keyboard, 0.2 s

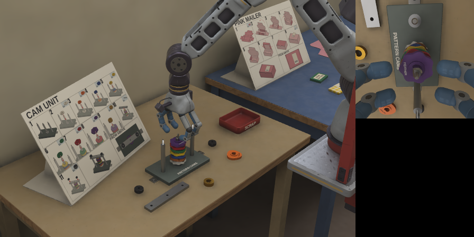R 8 844 1396, 0 100 0, -71 1 70, 48, tips 18 -32 131, 18 32 131, -18 32 131, -18 -31 130. Base. Camera 1746, 0 49 87, 100 -1 0

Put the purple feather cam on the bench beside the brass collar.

> a1 f22 w1
